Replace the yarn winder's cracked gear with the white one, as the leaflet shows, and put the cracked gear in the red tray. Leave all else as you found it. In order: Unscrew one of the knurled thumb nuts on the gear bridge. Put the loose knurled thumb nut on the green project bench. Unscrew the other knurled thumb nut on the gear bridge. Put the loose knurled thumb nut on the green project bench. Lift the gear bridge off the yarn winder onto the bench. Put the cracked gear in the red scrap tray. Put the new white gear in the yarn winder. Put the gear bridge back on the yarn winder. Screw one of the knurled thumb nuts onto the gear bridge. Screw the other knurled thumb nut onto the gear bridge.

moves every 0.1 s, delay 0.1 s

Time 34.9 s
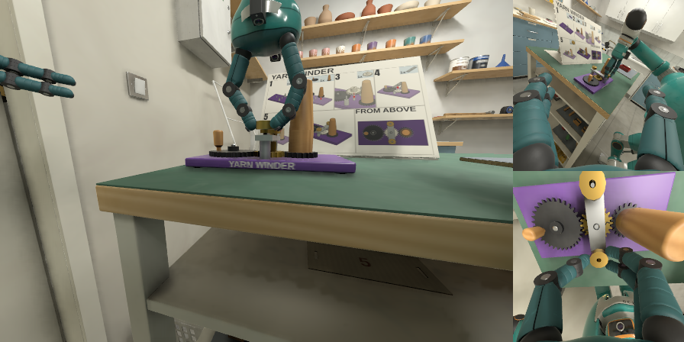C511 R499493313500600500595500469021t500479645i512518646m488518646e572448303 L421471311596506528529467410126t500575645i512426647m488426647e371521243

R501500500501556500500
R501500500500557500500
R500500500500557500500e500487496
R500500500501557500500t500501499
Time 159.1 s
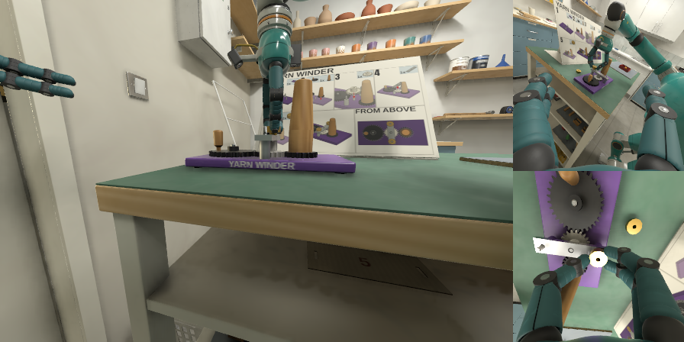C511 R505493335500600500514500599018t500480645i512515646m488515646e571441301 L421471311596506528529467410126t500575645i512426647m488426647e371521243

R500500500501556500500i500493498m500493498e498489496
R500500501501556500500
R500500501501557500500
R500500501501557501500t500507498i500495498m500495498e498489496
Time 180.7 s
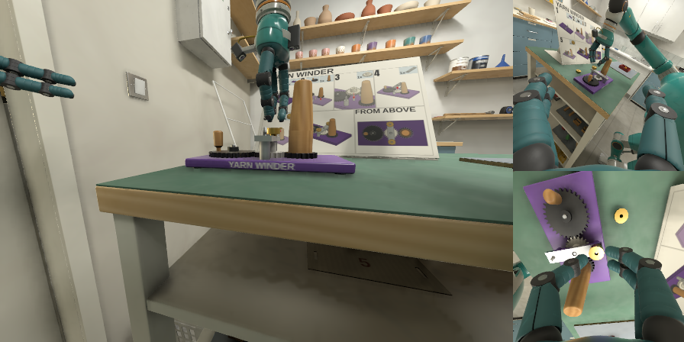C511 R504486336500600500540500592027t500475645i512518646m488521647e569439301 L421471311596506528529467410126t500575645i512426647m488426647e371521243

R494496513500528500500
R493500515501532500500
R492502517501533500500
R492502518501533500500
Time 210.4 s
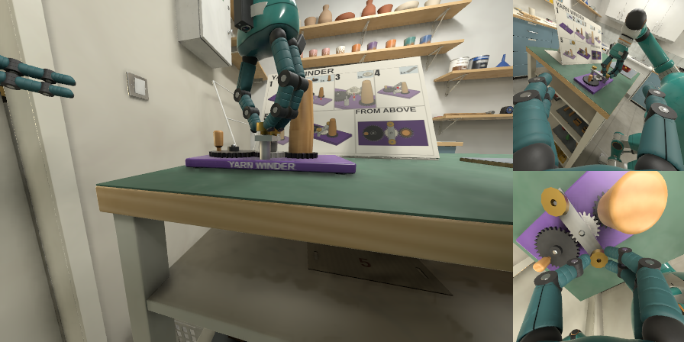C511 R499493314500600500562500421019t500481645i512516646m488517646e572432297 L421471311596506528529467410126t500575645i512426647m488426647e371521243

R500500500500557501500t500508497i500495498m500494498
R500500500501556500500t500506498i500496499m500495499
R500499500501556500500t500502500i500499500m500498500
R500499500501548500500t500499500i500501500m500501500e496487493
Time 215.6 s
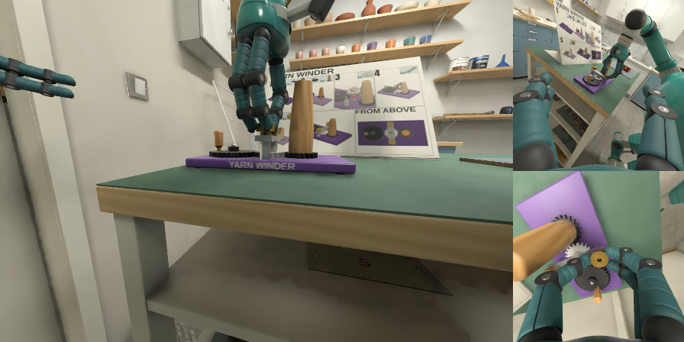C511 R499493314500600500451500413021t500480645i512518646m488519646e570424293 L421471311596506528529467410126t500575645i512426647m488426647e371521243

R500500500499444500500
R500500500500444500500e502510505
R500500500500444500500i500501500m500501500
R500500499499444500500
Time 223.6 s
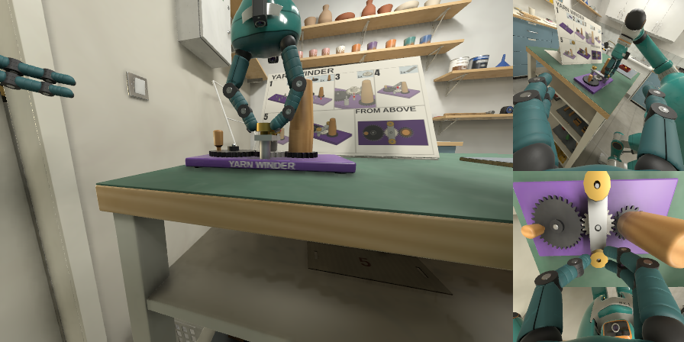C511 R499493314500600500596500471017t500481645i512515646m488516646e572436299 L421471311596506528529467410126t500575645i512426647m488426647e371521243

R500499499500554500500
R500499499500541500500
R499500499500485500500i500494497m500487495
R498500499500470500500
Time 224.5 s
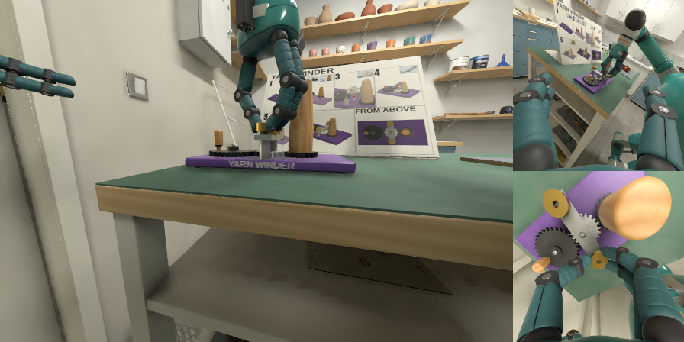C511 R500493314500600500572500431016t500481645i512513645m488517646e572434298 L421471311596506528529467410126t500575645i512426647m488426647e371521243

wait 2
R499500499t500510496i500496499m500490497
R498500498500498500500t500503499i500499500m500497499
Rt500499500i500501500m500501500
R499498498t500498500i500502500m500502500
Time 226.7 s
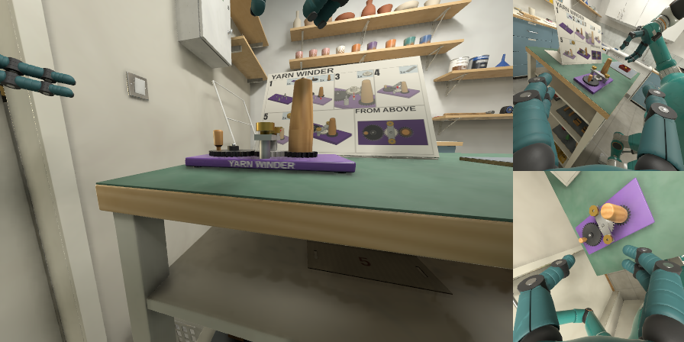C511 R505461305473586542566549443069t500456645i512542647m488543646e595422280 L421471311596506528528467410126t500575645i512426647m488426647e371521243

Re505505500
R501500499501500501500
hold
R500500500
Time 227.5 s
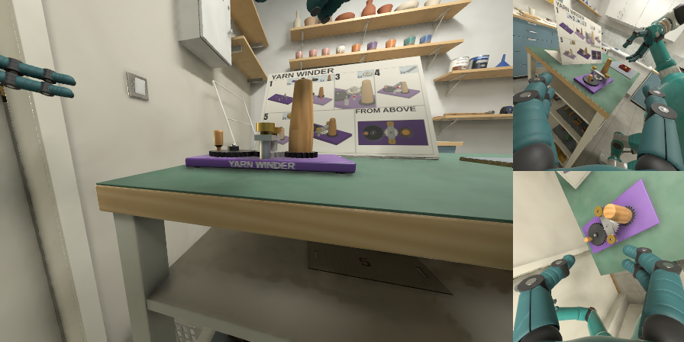C511 R506461304470584546564553445069t500456645i512542647m488543646e596423279 L421471311596506528529467410126t500575645i512426647m488426647e371521243

hold
hold
hold
hold
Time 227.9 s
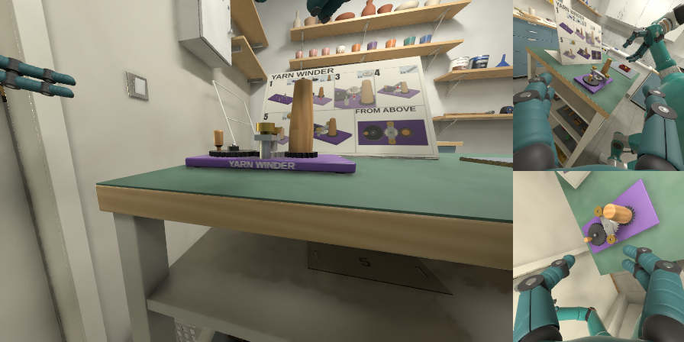C511 R506461304470584546564553445069t500456645i512542647m488543646e596423279 L421471311596506528529467410126t500575645i512426647m488426647e371521243

hold
hold
hold
hold
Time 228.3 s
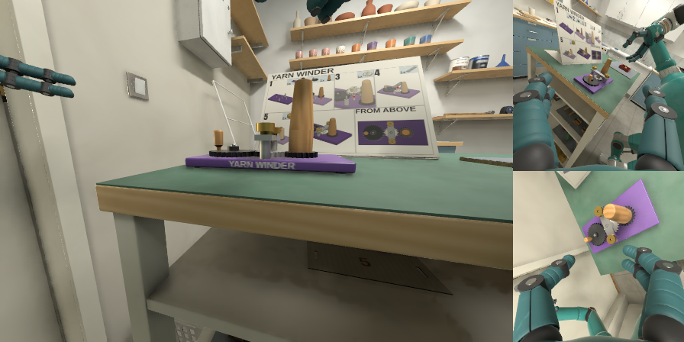C511 R506461304470584546564553445069t500456645i512542647m488543646e596423279 L421471311596506528529467410126t500575645i512426647m488426647e371521243

done
